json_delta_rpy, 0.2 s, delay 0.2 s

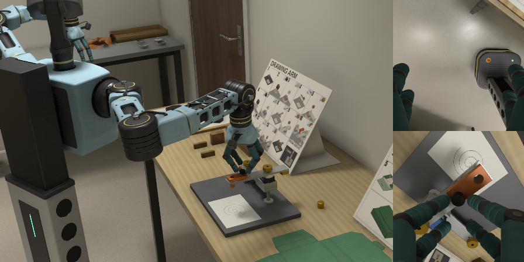R 227 -519 145, 8 3 -100, -32 95 0, 20, tips 18 -18 131, 19 18 131, -19 17 131, -19 -17 131. L 406 427 290, 0 0 -100, 0 -100 0, 112, tips 19 66 131, 19 -66 131, -19 -66 131, -19 66 131. Base. Camera -816 -1293 830, 68 61 -40, 64 -76 -8

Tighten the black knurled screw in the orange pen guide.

{"right": {"position": {"x": -3.7, "y": 2.5, "z": -0.2}, "rotation": {"roll": -0.1, "pitch": 0.0, "yaw": 13.0}}}
